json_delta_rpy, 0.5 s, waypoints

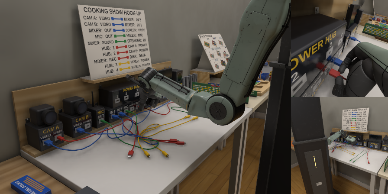R 236 -576 40, 21 -36 -91, -78 -62 7, 2, tips 22 42 129, 24 71 132, 8 54 75, -14 52 67. Base. Camera 624 500 426, -33 -90 -27, -94 35 -1

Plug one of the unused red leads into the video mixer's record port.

{"arm": {"position": {"x": 8.7, "y": -10.7, "z": 0.8}, "rotation": {"roll": 0.0, "pitch": -0.1, "yaw": 0.3}, "grip": 0.00, "thumb": {"thumb_x": 4.2, "thumb_y": 24.7, "thumb_z": -14.6}, "index": {"index_x": 5.2, "index_y": -23.3, "index_z": -15.5}, "middle": {"middle_x": 0.0, "middle_y": -0.4, "middle_z": 0.7}, "ring": {"ring_x": 0.0, "ring_y": -0.9, "ring_z": 0.7}}, "base": {"forward": 0.2, "left": 0.0, "turn_left": 0.1}}
